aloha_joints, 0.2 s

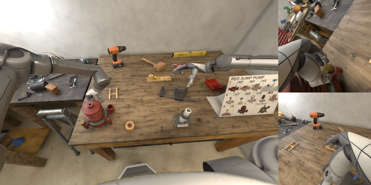R joints 71 94 -86 118 121 -19 18, 576 -332 264, -10 61 -79, 98 17 1, 104, tips 8 -18 128, 25 121 130, 6 121 130, -12 122 126. L joints 87 40 -111 80 -99 82 -54, 596 232 85, -23 -1 -97, -33 -94 9, 31, tips 15 -27 134, 26 -74 135, 7 -74 135, -11 -43 71. Torso joints 893. Base. Camera 133 -12 688, 65 -9 -76, -14 -99 0
[1.518, 0.704, -1.934, 1.404, -1.725, 1.423, -0.939, 0.29, 0.015, -0.027, 0.134, 0.026, -0.074, 0.135, 0.007, -0.074, 0.135, -0.011, -0.043, 0.071, 1.232, 1.648, -1.503, 2.058, 2.116, -0.327, 0.306, 1.00, 0.008, -0.018, 0.128, 0.025, 0.121, 0.130, 0.006, 0.121, 0.130, -0.012, 0.122, 0.126, 0.893, 0.000, 0.000, 0.000]

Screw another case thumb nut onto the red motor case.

[1.469, 0.610, -1.912, 1.169, -1.540, 1.631, -0.708, 0.30, 0.015, -0.028, 0.134, 0.026, -0.074, 0.135, 0.007, -0.075, 0.135, -0.011, -0.044, 0.070, 1.234, 1.649, -1.505, 2.062, 2.111, -0.325, 0.311, 1.00, 0.007, -0.019, 0.128, 0.025, 0.121, 0.130, 0.007, 0.121, 0.130, -0.012, 0.122, 0.126, 0.893, 0.000, 0.000, 0.000]
